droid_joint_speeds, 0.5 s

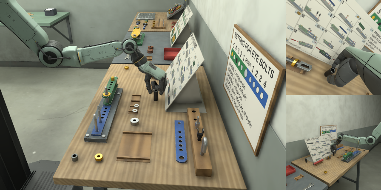R joints -15 27 72 -15 -65 26, 746 140 54, 0 0 -100, 99 -15 0, 19, tips 19 29 149, 20 83 150, 8 52 89, -13 49 80. Torso joints 760. Base. Camera 793 -877 626, -9 86 -50, 99 10 -1

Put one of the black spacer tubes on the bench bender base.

[0.00, 0.00, 0.00, 0.00, 0.00, 0.00, 0.94, 0.001, 0.019, 0.000, 0.003, -0.019, 0.000, 0.000, 0.000, 0.000, 0.000, 0.000, 0.000, 0.000, 0.000, 0.000, 0.000]
